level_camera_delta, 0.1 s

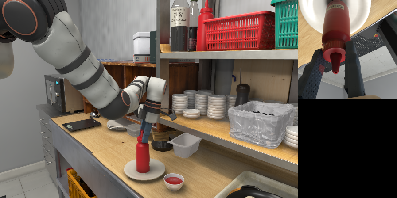R -18 314 764, -23 97 -6, 30 1 -95, 38. Camera 464, 0 20 98, 100 0 0

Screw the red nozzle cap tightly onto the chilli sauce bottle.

R504500500501501498491
